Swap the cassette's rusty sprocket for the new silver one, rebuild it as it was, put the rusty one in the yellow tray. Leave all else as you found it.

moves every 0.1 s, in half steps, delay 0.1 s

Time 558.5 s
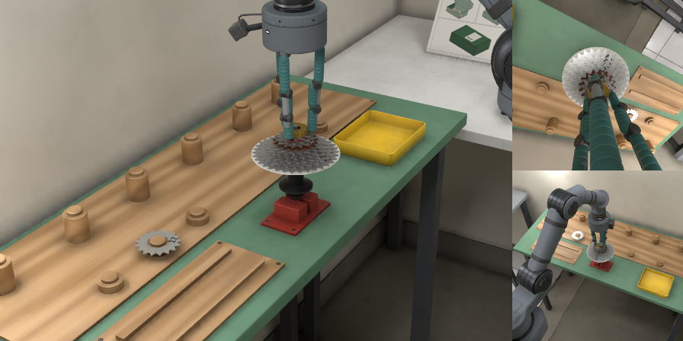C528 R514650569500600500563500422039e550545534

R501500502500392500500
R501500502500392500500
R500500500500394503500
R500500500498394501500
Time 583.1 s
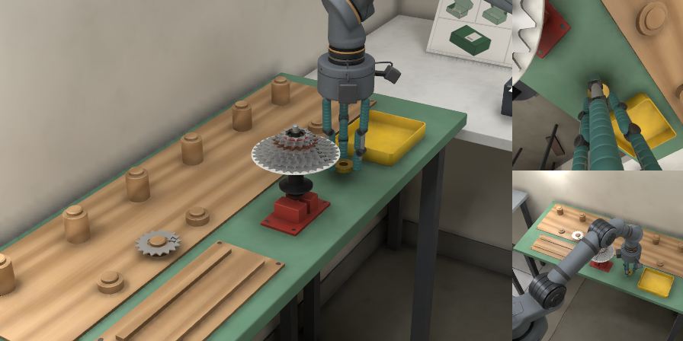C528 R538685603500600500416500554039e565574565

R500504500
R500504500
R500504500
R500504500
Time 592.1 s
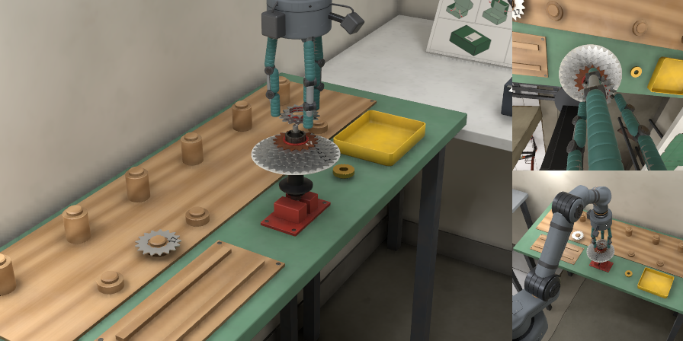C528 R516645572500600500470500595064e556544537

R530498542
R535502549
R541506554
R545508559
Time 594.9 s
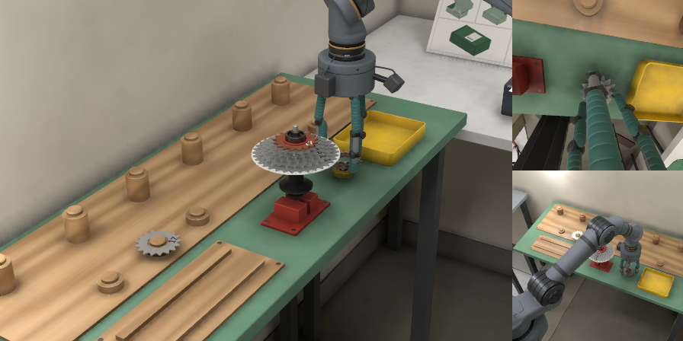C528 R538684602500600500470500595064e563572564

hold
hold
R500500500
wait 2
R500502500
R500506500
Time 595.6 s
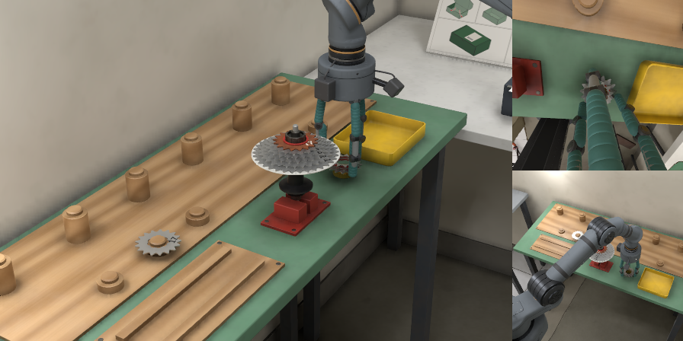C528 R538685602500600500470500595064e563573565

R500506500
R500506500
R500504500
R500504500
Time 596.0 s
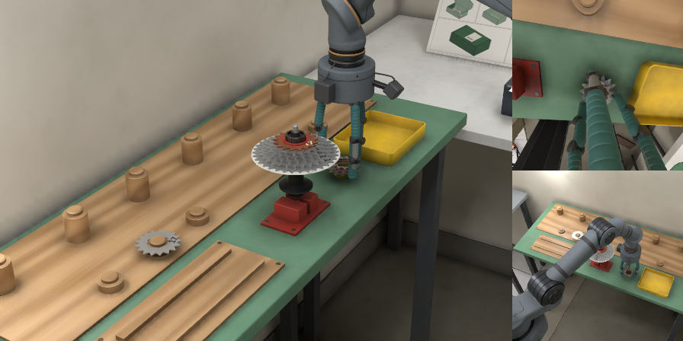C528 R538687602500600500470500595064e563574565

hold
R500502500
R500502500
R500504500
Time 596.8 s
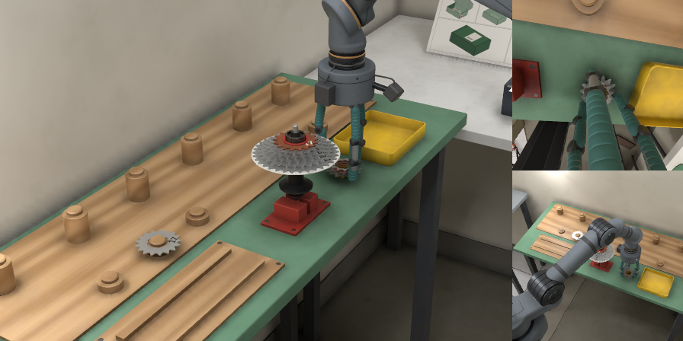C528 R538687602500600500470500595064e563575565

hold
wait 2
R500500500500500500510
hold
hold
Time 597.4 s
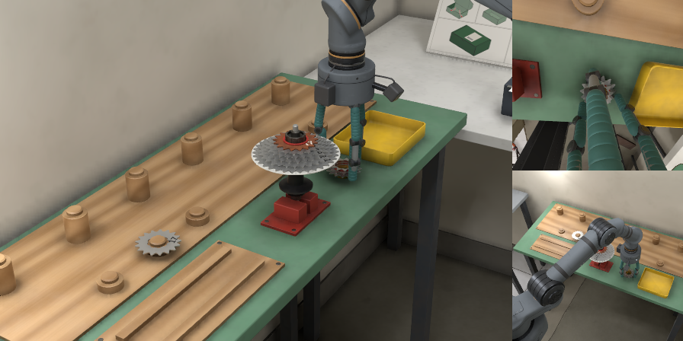C528 R538687602500600500470500595069e563575565

hold
hold
hold
R500490500
R500476500
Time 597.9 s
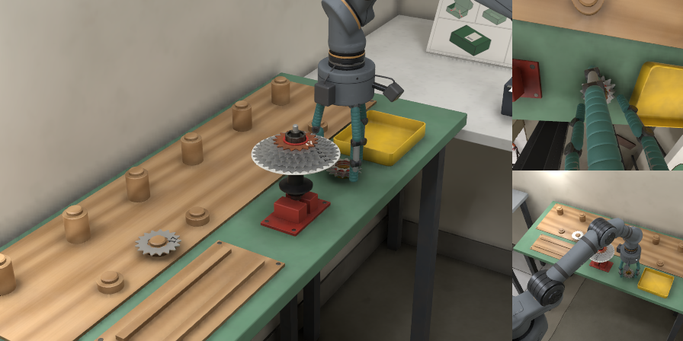C528 R538687602500600500470500595074e563575565

R500456500500502500500
R500436500500506500500
R500416500500518500500
R499404496497528500503
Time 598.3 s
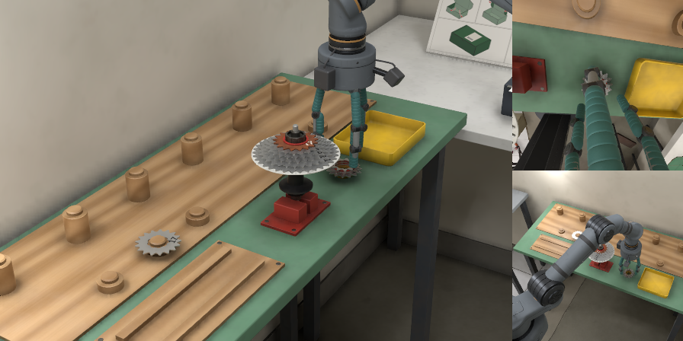C528 R538676602500600501474499596074e565565562

R491400487497534500500
R484406477499536498500
R473418463499536498500
R464434450499536498503
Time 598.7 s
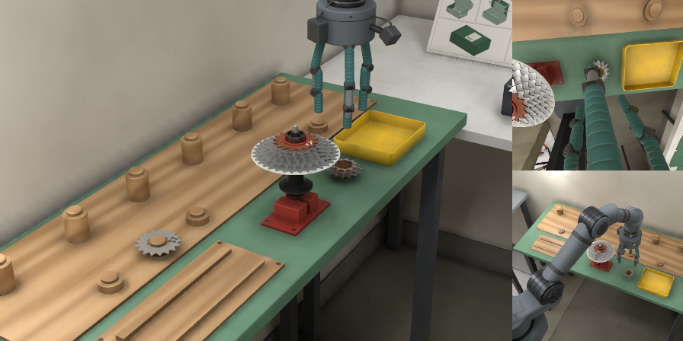C528 R536657600500600500496500600077e566555556

R454450435499536498500
R445464426497534500500
R439480418497532500500
R442492419499530498500
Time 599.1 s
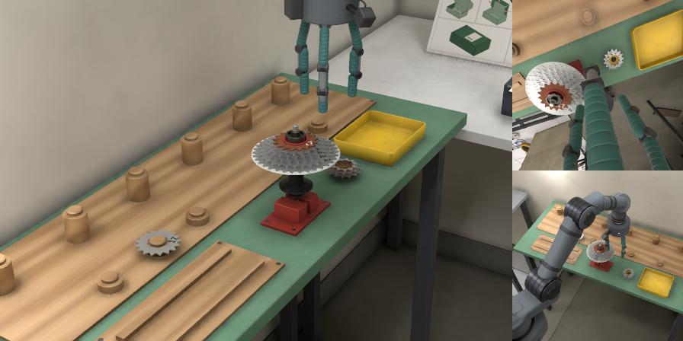C528 R525644584499600500526500597080e560545543

R452500433499526498500
R465502451500522500503
R477506467498518501503
R485508479498512501500
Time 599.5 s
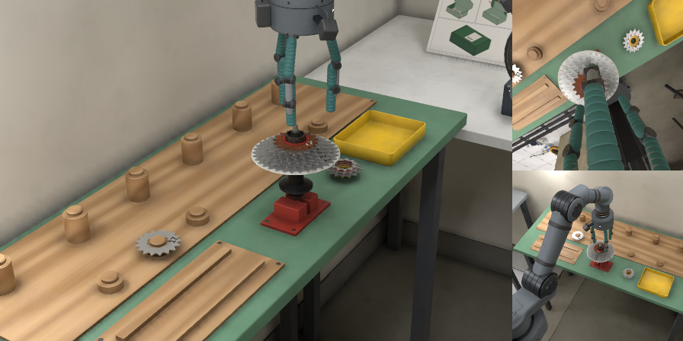C528 R515644571500600500544500590083e554543535

R493506490
hold
R500500500500500500500
hold
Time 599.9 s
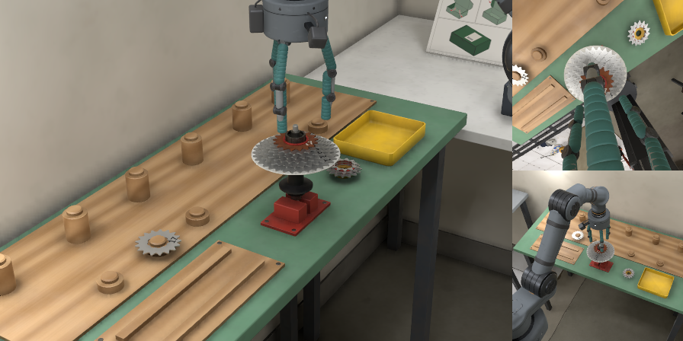C528 R514645569500600500547500588083e554543535

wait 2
R500506500
R500512500
R498522501
R498528501
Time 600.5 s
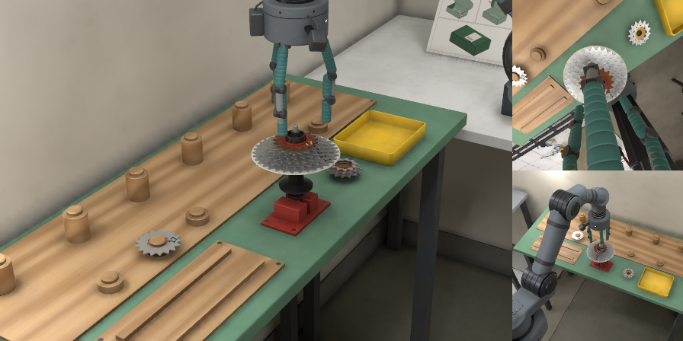C528 R514648569500600500547500588083e553545535

R500532500
R500530500
R500522500
R500512500
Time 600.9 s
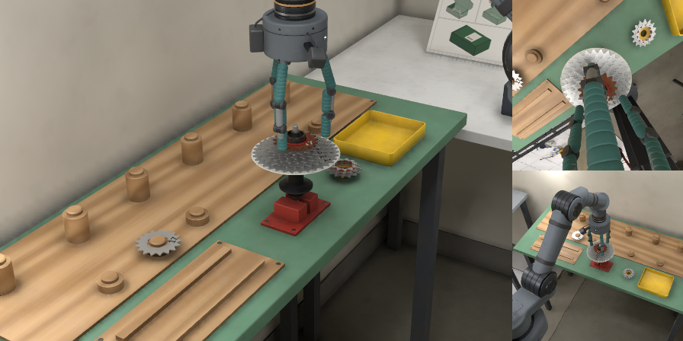C528 R514654569500600500547500588083e551547537

R500506500
hold
hold
R500500500500500500484
hold
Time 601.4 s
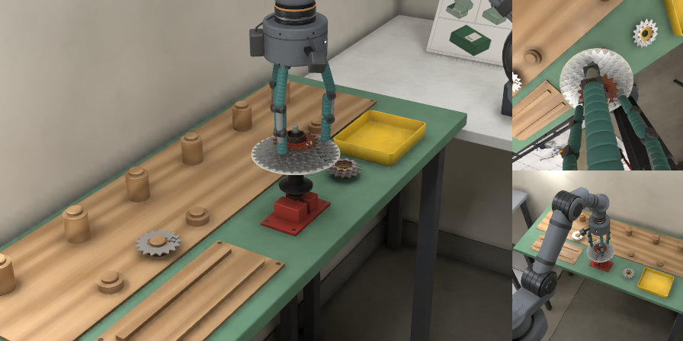C528 R514655569500600500547500588083e551547537

hold
hold
hold
hold
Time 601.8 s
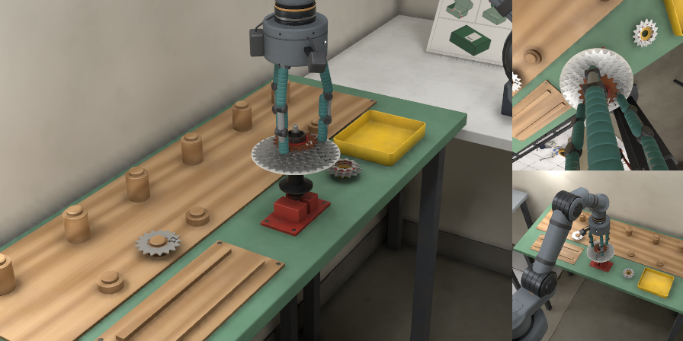C528 R514655569500600500547500588072e551547537

R500500500500500500493
R500500500500500500504
hold
hold
hold
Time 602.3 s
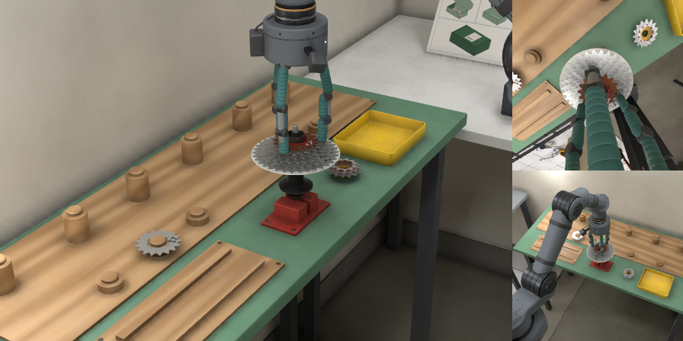C528 R514655569500600500547500588072e551547537

hold
R500498500
R500496500
R500494500
R500492500
R500492500
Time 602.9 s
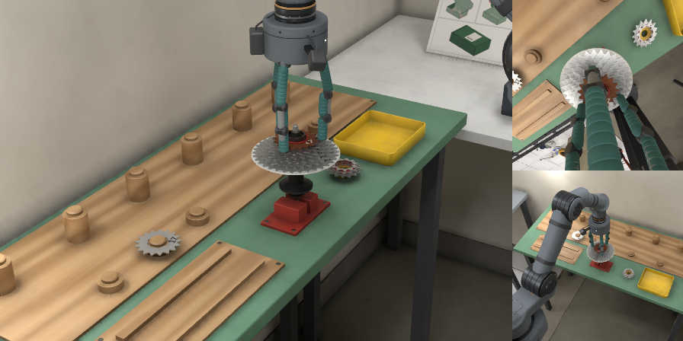C528 R514654569500600500547500588072e551547537

R500494500
R500494500
R500500500
hold
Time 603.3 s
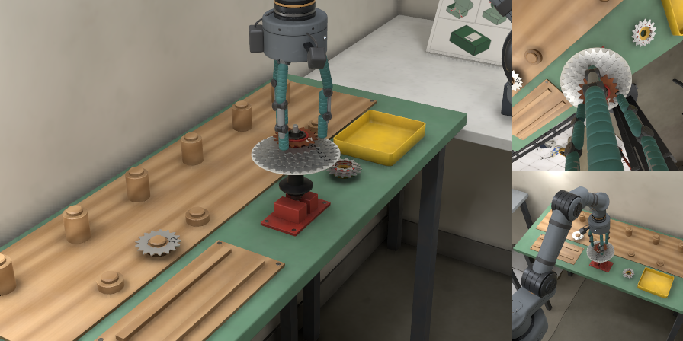C528 R514653569500600500547500588072e551547537

hold
hold
hold
hold
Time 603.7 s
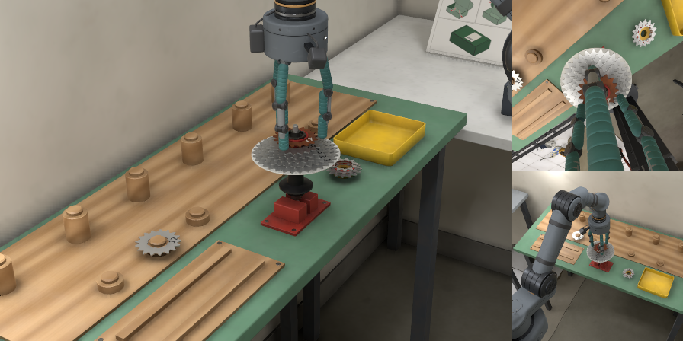C528 R514653569500600500547500588072e551547537

R500498500500492500500
R500498500500488500500
R500498500500506500500
R500498500500522500500
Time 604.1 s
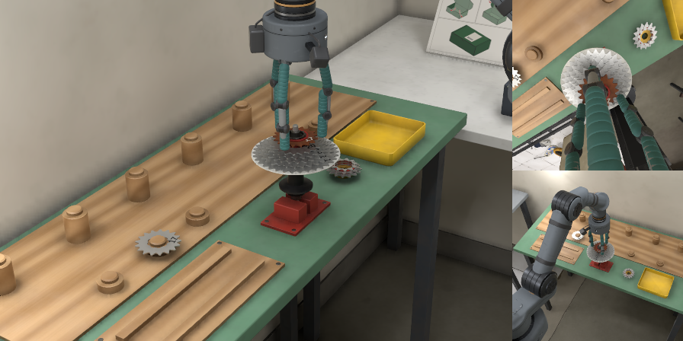C528 R514653569500600500546500589072e551547537

R500500500500504500500
R500500500500482500500
R500500500500496500500
R500498500500520500500
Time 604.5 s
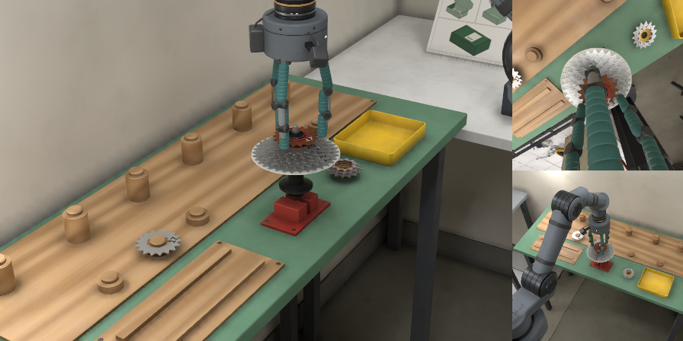C528 R514653569500600500546500589072e551547537

R500498500500512500500
R500498500500492500500
R500500500500490500500
hold
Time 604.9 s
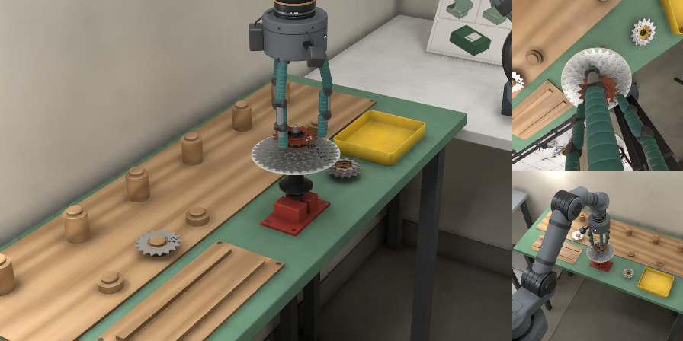C528 R514653569500600500548500588072e551546537

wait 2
R500498500
R500494500
R500492500
R500492500
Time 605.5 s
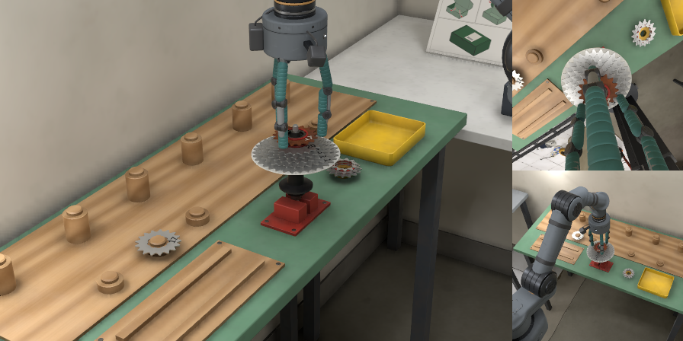C528 R514652569500600500548500588072e552546537

hold
hold
hold
R500496500
R502490499
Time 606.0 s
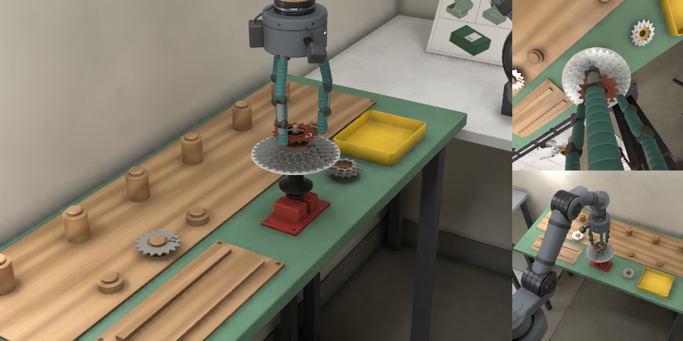C528 R514651569500600500548500588072e552546536

R502482499
R500478500
R500478500
R500480500
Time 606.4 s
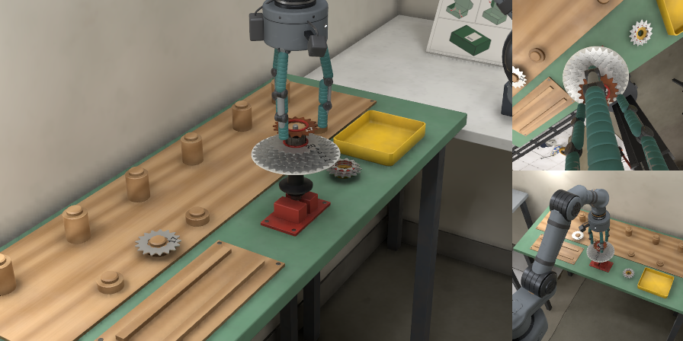C528 R514648569500600500548500588072e553545535

R500484500
R500488500
hold
hold
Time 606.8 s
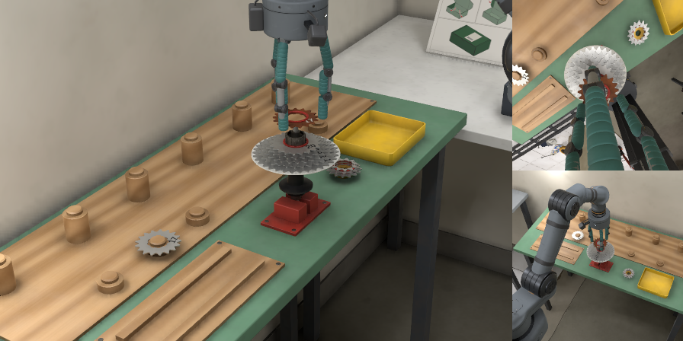C528 R514644569500600500548500588072e554543535

hold
B500504500
B500517500
B500533500
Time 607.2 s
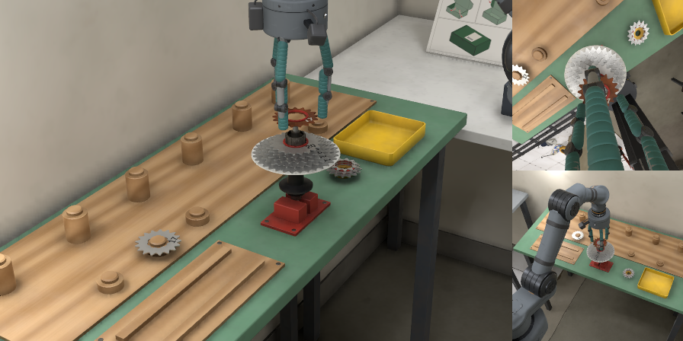C528 R514644568500600500548500588072e552543532

B500543500
B500543500
B500533500
B500516500
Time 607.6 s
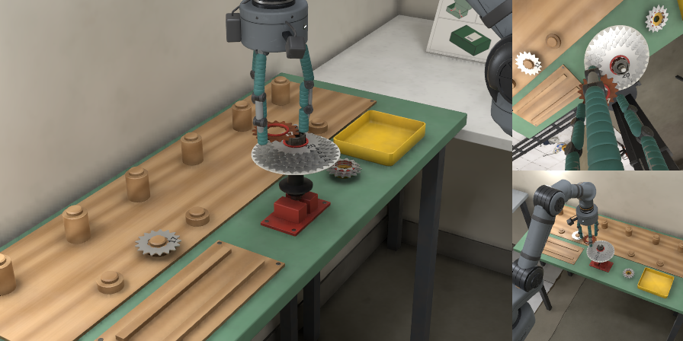C528 R504644554500600500548500588072e544543521

hold
hold
hold
hold
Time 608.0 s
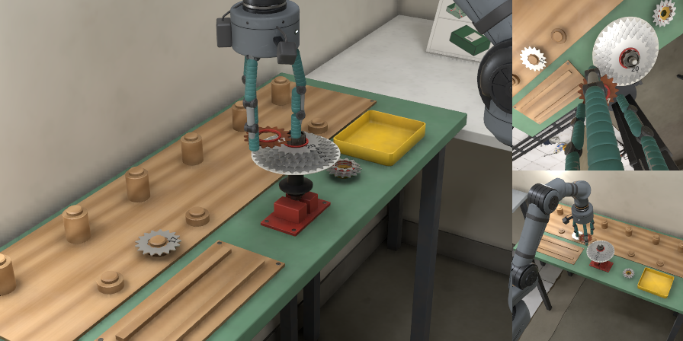C528 R503644552500600500548500588072e542543517

hold
hold
hold
hold
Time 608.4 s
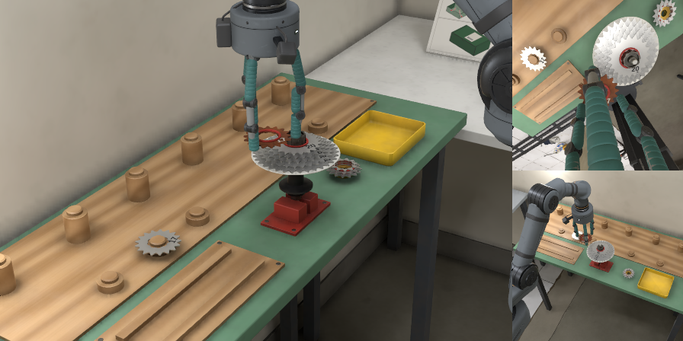C528 R502644552500600500548500588072e542543517

hold
R497504495
R493508490
R487514482500502500500
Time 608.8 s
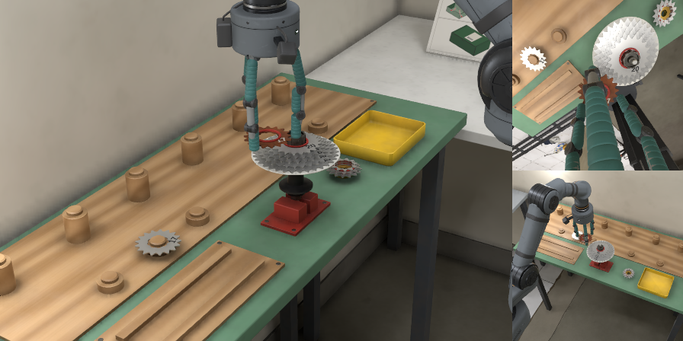C528 R502645552500600500548500588072e542543517

R481518474500504500500
R476526466500504500500
R473532458500504500500
R467538450500506500500
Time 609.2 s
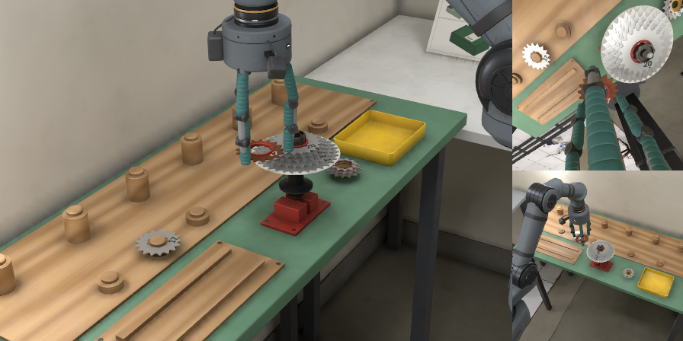C528 R498650545500600500550500587072e537545514

R460542445500506500500
R462546444500506500500
R463546448501506502500
R471548459501506502500
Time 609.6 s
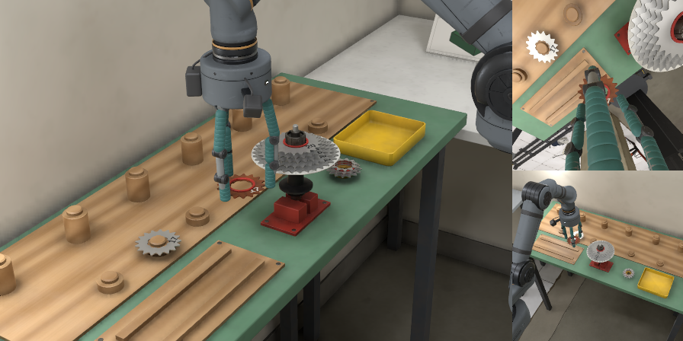C528 R490660533500600500554500584072e528549509

R482552471
R490556485
R495556496
R500556500
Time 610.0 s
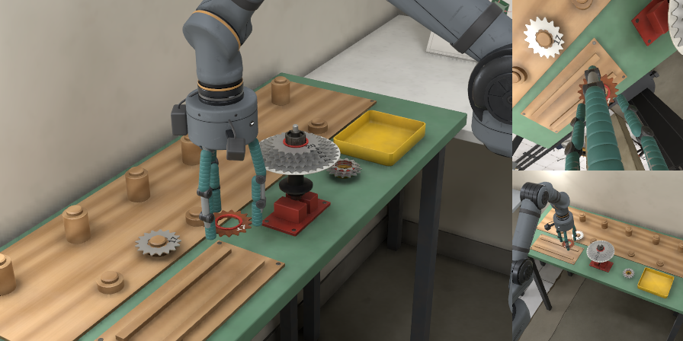C528 R486671527500600500556500583072e522556508

R500554500
R500546500
R500538500
R500526500
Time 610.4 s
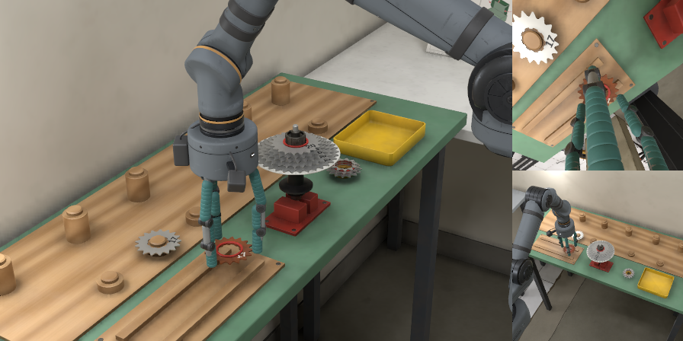C528 R486683527500600500556500583072e518563510

R500516500
R500506500
hold
hold
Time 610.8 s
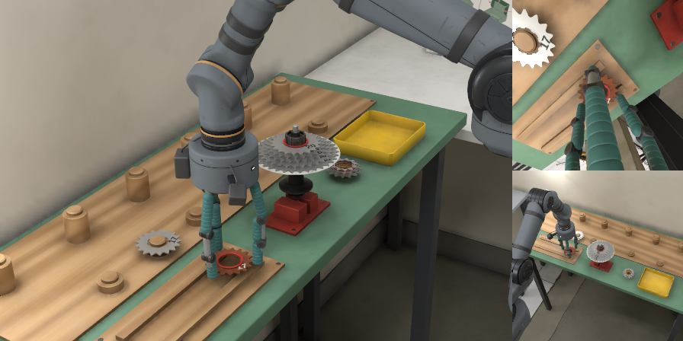C528 R486686527500600500556500583072e517565511

hold
R501502502
R501504502
R500504500
R500504500
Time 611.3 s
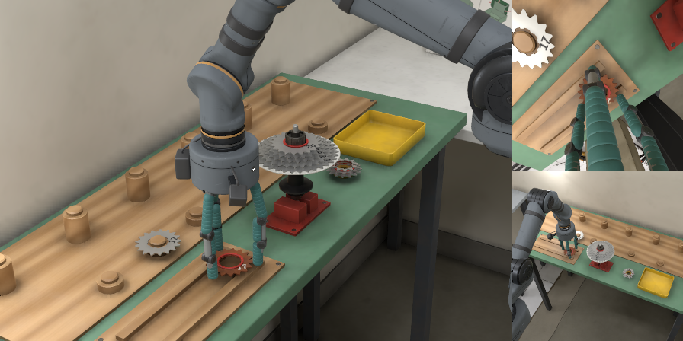C528 R486686528500600500556500583072e517565511

R500504500
R500504500
hold
R500502500
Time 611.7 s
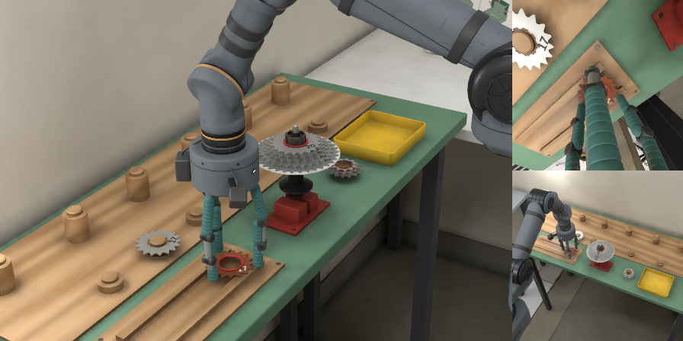C528 R486687528500600500556500583072e517566511

R500504500
R500500500
hold
hold
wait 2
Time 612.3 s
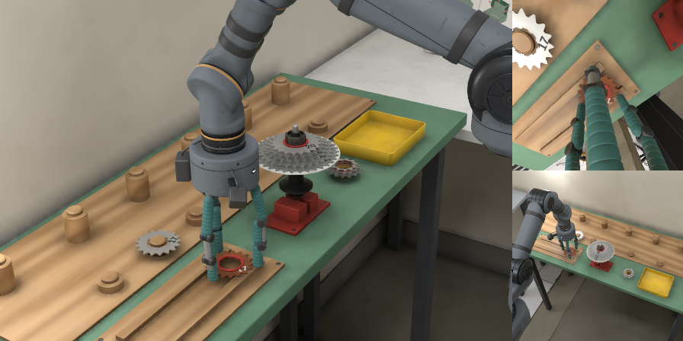C528 R486687528500600500556500583072e517566511

hold
R500500500500500500510
R500500500500500500509
hold
hold
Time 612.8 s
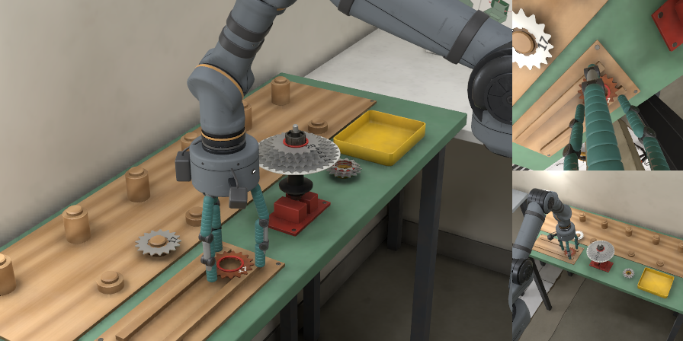C528 R486687528500600500556500583081e517566511

hold
hold
R500490500500496500500
R500480500500492500500
R497466502501486502503
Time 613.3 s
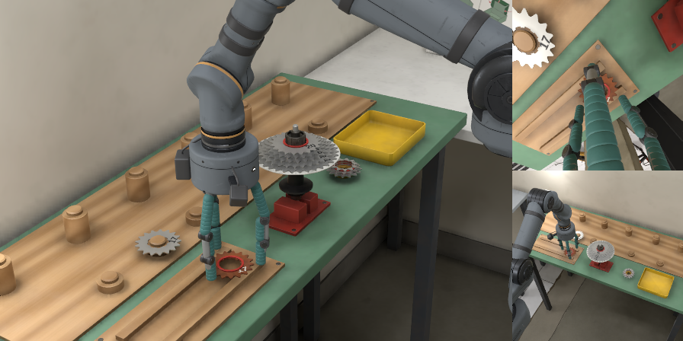C528 R486685528500600500553500585081e518564511

R492456503501482502500
R483464510501478502500
R468480518501474502500
R448494527501472502500
